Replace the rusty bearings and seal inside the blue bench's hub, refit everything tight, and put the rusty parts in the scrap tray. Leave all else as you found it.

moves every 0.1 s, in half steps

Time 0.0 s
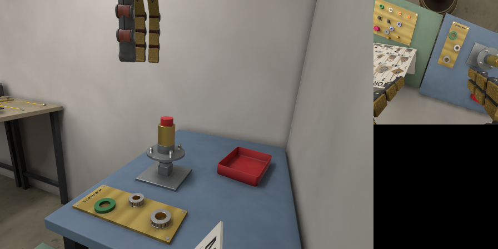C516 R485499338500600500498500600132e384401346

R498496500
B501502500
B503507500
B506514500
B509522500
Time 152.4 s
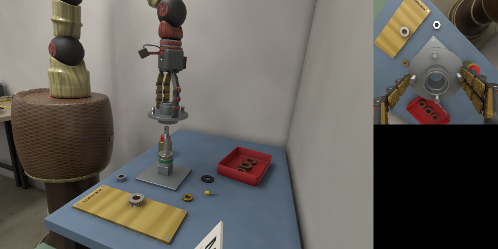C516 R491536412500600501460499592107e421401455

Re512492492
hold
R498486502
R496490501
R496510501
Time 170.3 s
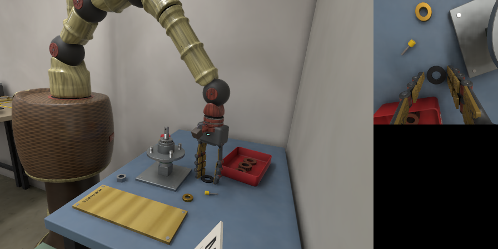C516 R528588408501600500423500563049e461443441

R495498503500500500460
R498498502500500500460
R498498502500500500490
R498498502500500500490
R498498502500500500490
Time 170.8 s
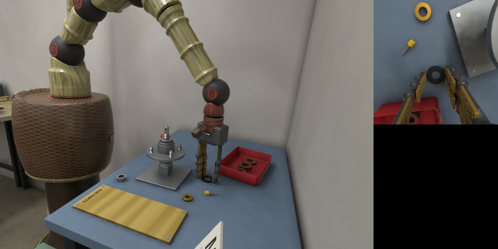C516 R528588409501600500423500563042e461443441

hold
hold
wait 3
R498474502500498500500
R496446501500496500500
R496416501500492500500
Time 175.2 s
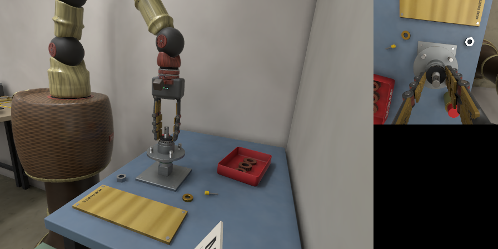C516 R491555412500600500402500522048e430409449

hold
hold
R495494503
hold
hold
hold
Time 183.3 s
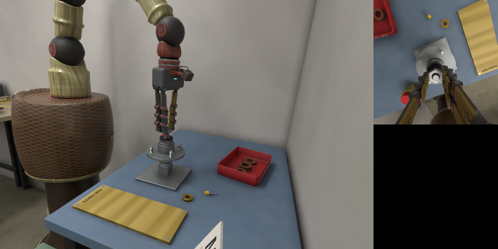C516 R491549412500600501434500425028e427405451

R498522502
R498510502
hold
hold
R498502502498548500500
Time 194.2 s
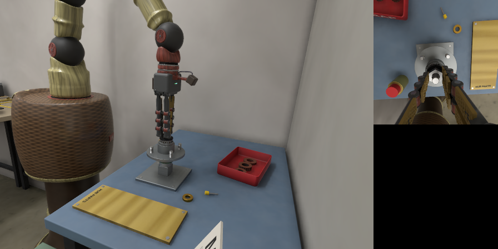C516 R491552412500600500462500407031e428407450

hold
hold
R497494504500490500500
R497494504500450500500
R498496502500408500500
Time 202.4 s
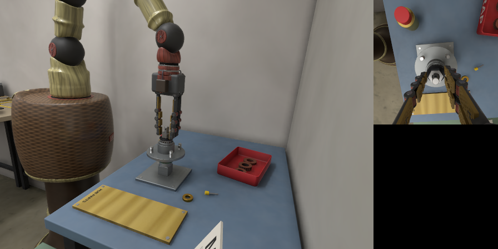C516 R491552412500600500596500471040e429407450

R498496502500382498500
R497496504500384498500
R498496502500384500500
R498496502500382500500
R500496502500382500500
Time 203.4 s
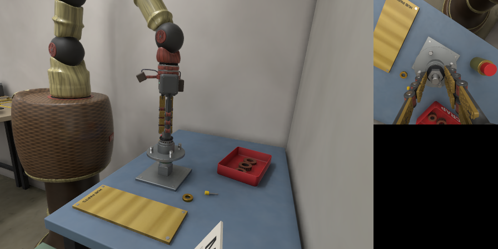C516 R491552412500600500469500595040e428407450

R500496502500382500500
R498496502500382498500
R498496502500382498500
R498496502500382498500
R498496502498382500500
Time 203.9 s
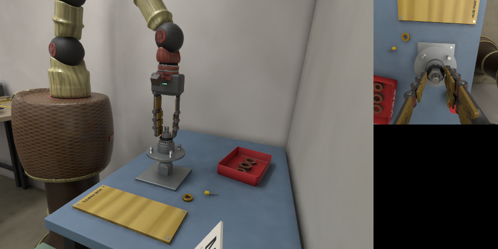C516 R491552412500600500401500516040e428407450

R498496502498408500460
R499496504500456500500
hold
hold
hold
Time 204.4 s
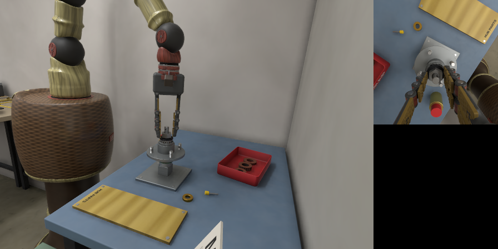C516 R491552412500600500401500486034e428407450

hold
hold
R498496502
hold
hold
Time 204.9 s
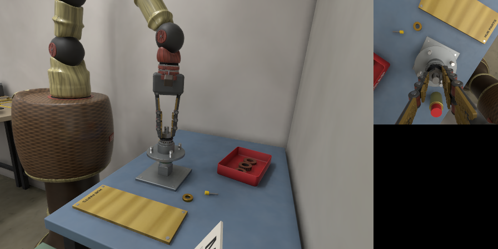C516 R491552412500600500401500486028e428407450

R498498502500526500500
R498498502500572500500
R498500502500604500500
R498500502500616500500
R498500502500618500500
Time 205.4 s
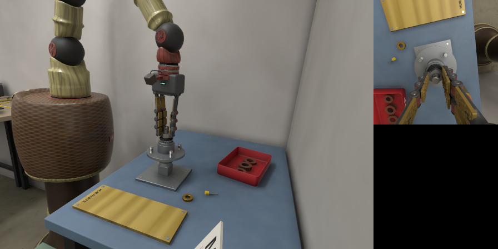C516 R491552412500600500420500560028e428408450

R498500502500618500500
R496500501500618500500
R496500501500616502500
R496500501500616502500
R496500501500618502500
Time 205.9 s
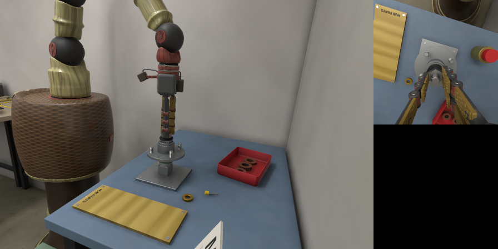C516 R491552412501600500515500599028e428408450

R495500503500618502500
R495500503500618502500
R495500503500618500500
R495500503500618502500
R497500504500618502500
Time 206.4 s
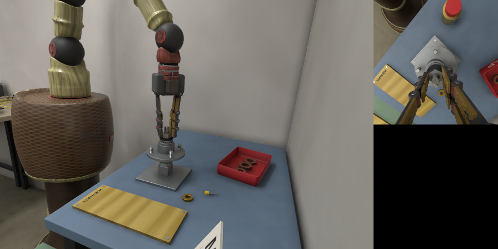C516 R491552411500600500595500532028e428408450

R497500504500618500500
R497500504500618500500
R497500504500618502500
R497500504500616500500
R497500504500616500500
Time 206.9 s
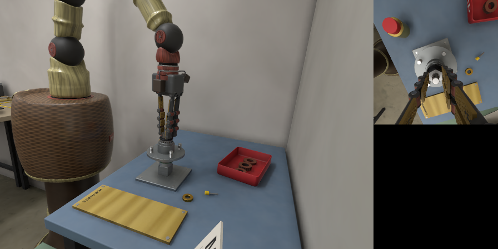C516 R491552412501600500572499431028e428408450

R497500504500618502500
R497500504500618500500
R499500504500618500500
R500500502500618500500
R500500502500592500500
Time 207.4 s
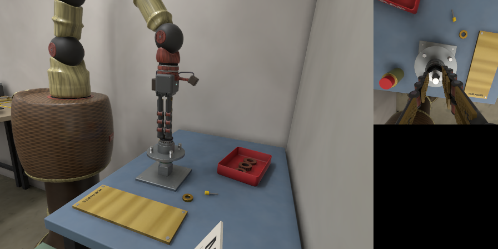C516 R491552412500600500474500404028e428408450

R500500502500546500500
hold
hold
R500500502500500500512
hold
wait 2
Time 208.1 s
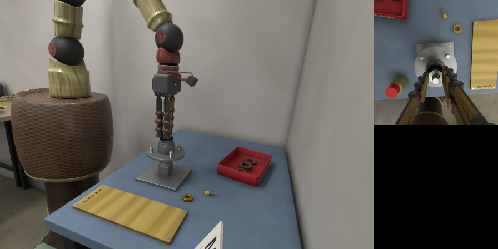C516 R491552412500600500462500407029e429408450

hold
hold
R495494503500492500500
R495494503500456500500
R498494502500416500500
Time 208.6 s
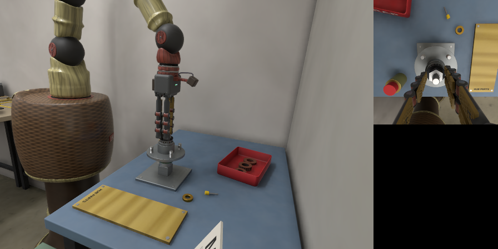C516 R491552412500600500468500405040e428408450

R498496502500398500500
R498496502500394500500
R498498502500394500500
R498496502502394500500
R498496502502394500500
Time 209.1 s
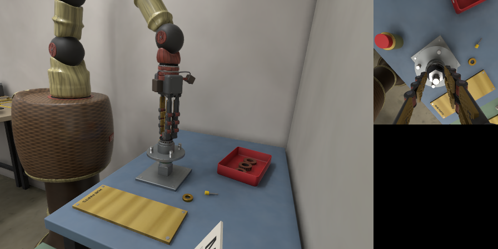C516 R491552412500600500566500425040e428408450

R500496502500394498500
R498496502500394498500
R498496502500394500500
R498496502500396500500
R498498502500396500500
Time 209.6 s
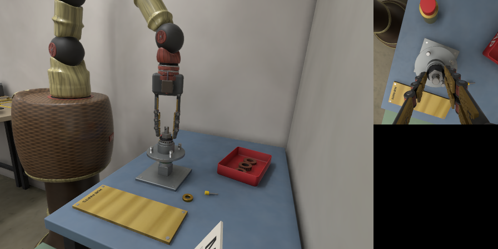C516 R491552412500600500599500513040e428408450

R498496502500394500500
R498496502500394500500
R498496502500394498500
R498496502500402498460
R498496502500438500500
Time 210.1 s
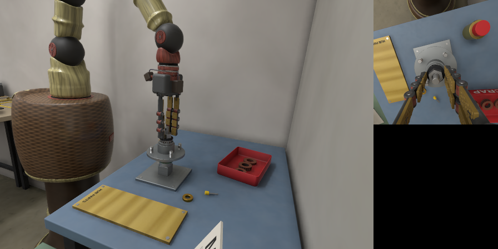C516 R491552412501600500546500589040e428408450

hold
R500498502500496500500
hold
hold
R495496503
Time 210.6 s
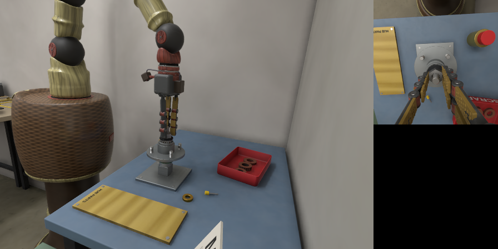C516 R491552412500600500537500593029e428408450

hold
hold
hold
R495496503500508500500
R495496503500542500500
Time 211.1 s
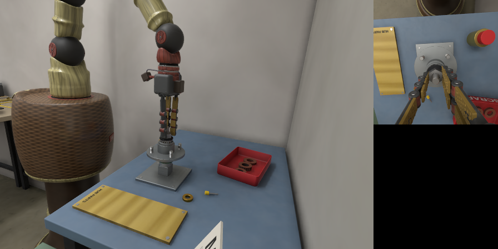C516 R491552412500600500539500592028e428408450

R495498503500580500500
R495498503500600500500
R495498503500604500500
R497498504500602502500
R497498504500602502500
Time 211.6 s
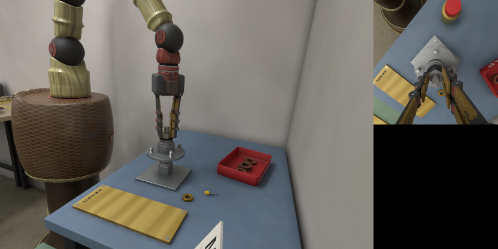C516 R491552411500600500594500533028e428408450

R497498504500604500500
R497498504500604502500
R497498504500602502500
R497498504500596502500
R497498504500562500500
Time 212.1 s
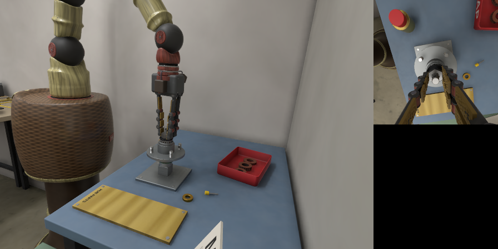C516 R491552411500600500584500446030e428408450

R499498506500530500500
hold
hold
R503498507502506498511
hold
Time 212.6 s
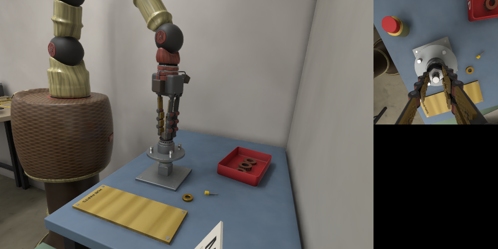C516 R490552411500600499578500438029e428408450

hold
hold
hold
hold
hold
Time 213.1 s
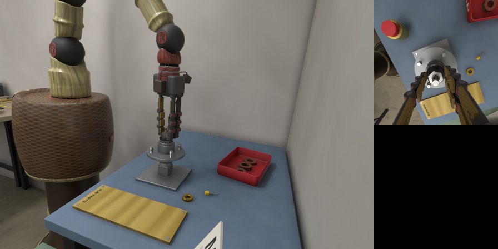C516 R491552412500600500577500436040e428408450

hold
hold
hold
R497470504
R500442500500498500503
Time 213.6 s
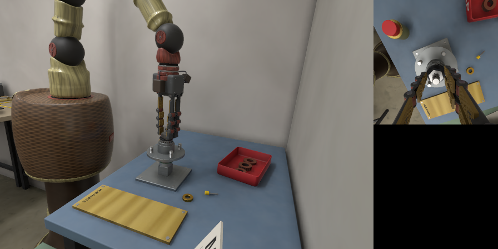C516 R491551412500600500577500436040e427407451

R509422481498492500500
R521426461500486500500
R539456438500478500500
R550498421500470502500
R550534419500466502500
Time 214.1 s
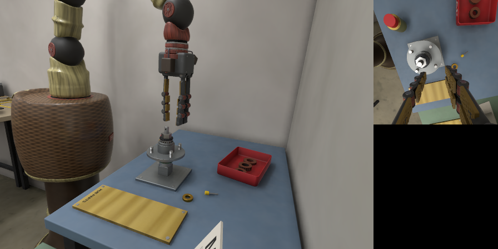C516 R499538399500600500586500449043e429407447

R543554426500464500500
R532568443500462498500
R524578457498462498500
R518588469498462498500
R514596476498462498500
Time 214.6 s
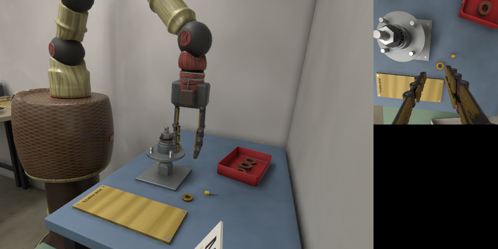C516 R508557384499600501598501481043e442424434

R511602484498466498500
R506600491498470498500
R501582496498478498500
R498558500498486498500
R497528504
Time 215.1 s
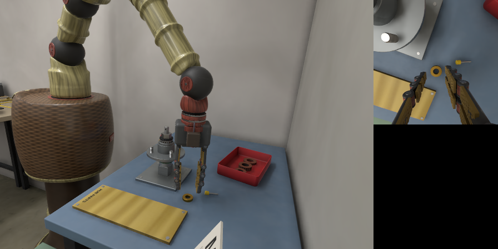C516 R510581381500600501600500505043e449439427

hold
hold
hold
R500510498
R501522496
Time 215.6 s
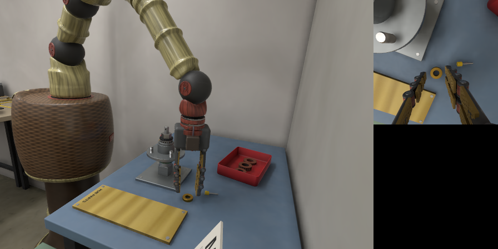C516 R510583381500600500600500506043e450441426

R500526498
R500518502
R497508504
hold
hold
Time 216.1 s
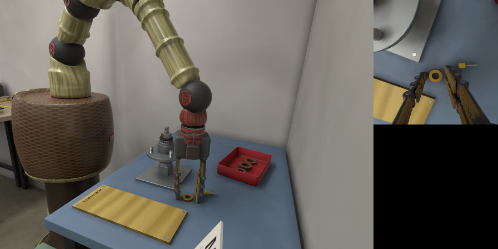C516 R511588380500600500600500506043e451444425

R498496502498500500460
R498496502498500500460
R498496502500500500460
hold
hold
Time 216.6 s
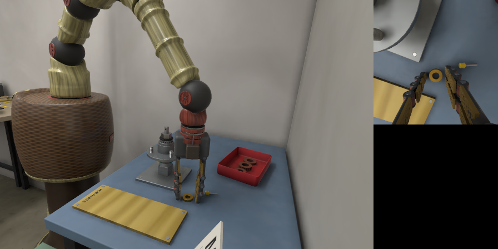C516 R511588380500600500600500506041e451444425

R500496502500500500460
Re511498494
hold
hold
hold
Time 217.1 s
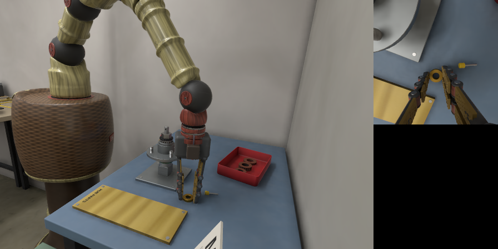C516 R511588380500600500600500506028e452443425

hold
hold
R498468502500496500500
R495436503500494500500
R495404505498488498500
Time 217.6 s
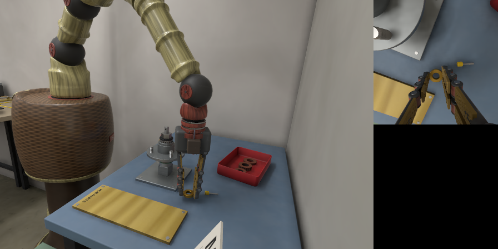C516 R511582380500600500600500508028e450439426

R492392511500482500500
R489386516500476500500
R486390524502474502500
R480394535502472502500
R472398546502470502500
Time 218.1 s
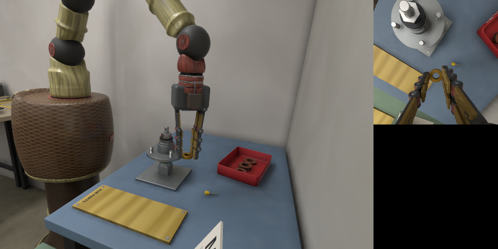C516 R507554385501600499596499529028e440420435

R461412562500470500500
R452430577500470500500
R444456588502474502500
R444478588502478502500
R455502571502484502500
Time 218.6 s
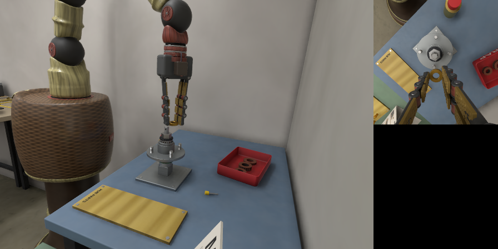C516 R495539405501600499586500552028e425404450

R469512549502490502500
R483510526502494500500
hold
hold
hold
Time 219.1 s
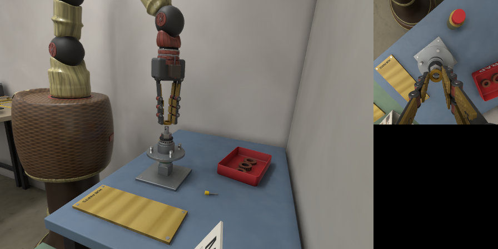C516 R491541412501600500583500556028e423403453

R497502504
R497510504
R496518501
R498520502
R498520502
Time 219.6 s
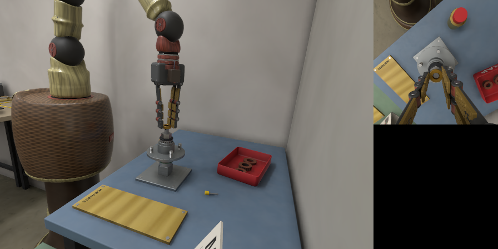C516 R491545412500600500583500556028e425404452

R498520502
R498518502500500500500
R497514504
R497508504
hold
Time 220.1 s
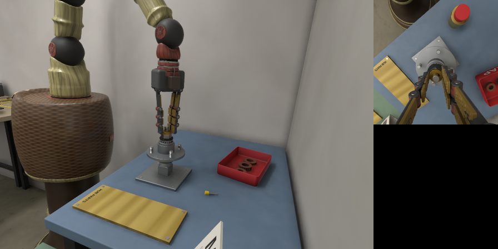C516 R491549412500600500583500556028e427406451

hold
R497504504500500500513
hold
hold
hold
hold
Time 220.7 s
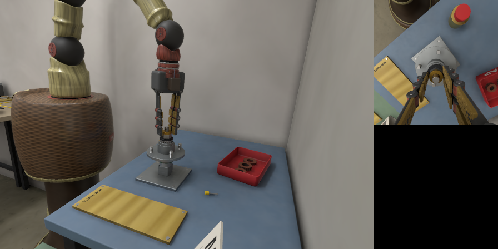C516 R491550412500600500583500556037e428407451

hold
R496494501
hold
hold
hold
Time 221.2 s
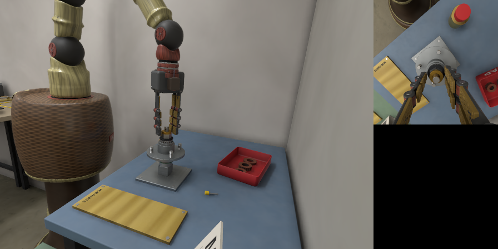C516 R491550412500600500583500556041e427407451

R498472502
R502446500500498500485
R521434485500488500500
R542444467502478502500
R566472448503468505500
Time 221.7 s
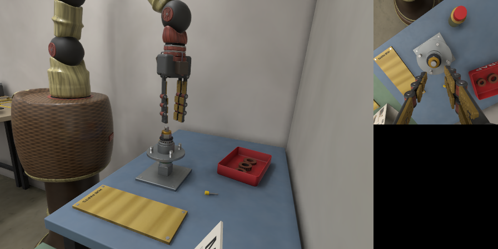C516 R497538407499600501576500565037e426404451

R577508442503462505500
R575536442503456505500
R566552446504452503500
R554566457504450503500
R545576463502450502500
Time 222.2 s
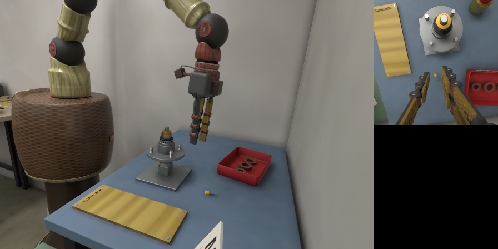C516 R516551392493600503542500591026e444421439

R537586472500450502500
R530594479499452504500
R519598485499458504500
R512594492500464502500
R503576496500474500500
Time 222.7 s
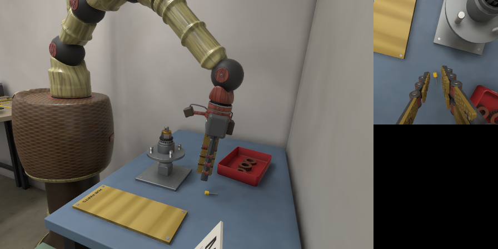C516 R522576387488599501505499600026e458442432

R500552500498482500500
R498526502
hold
hold
hold
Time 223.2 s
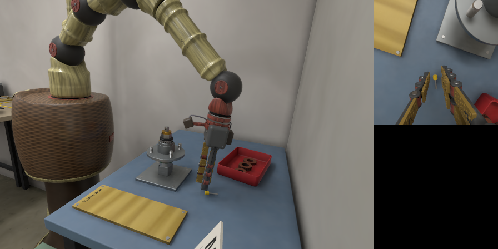C516 R522581387488599500499500600026e460447431

R498512500500496500494
R498526498500492500500
R498530498
R498522500
R495512503
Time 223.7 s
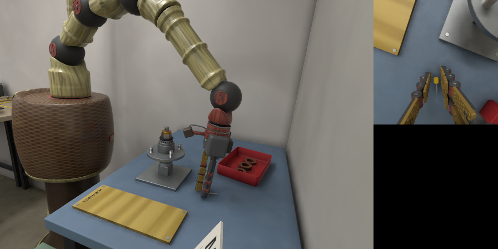C516 R523588387488599499496500600020e461451430

hold
hold
R498498502
hold
hold
R498498502500500500480
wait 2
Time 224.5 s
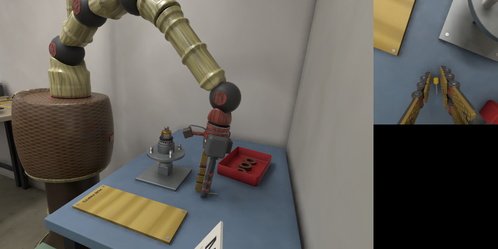C516 R523588387488599500496500600020e461452430

hold
hold
hold
hold
R498496502
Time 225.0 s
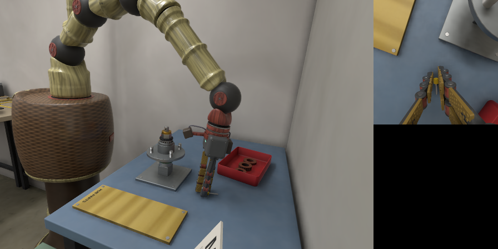C516 R523588387488599500496500600010e461452430

hold
hold
hold
hold
R498468502500494498500
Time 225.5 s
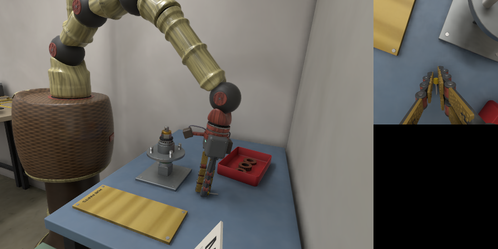C516 R522588387488599500495500600010e461452430

R498440502500488498500
R493410503500476498500
R485398506500464498500
R481390507501454496500
R472392509503446496500
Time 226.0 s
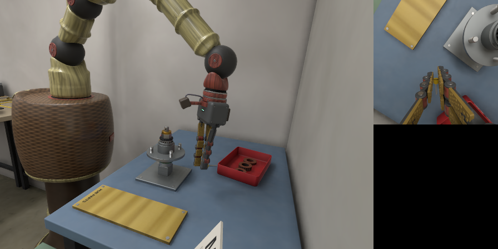C516 R520566387492600497470501595010e453434434

R459398513503442496500
R448404517503440496500
R433416521505440497500
R423426525505442497500
R412446529507444497500
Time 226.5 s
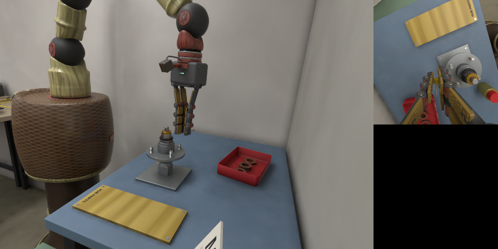C516 R503541393499600497421501562010e435413443

R405466530506448499500
R414500528504456501500
R427528524504466501500
R459542515502482500500
R485536506500494500500
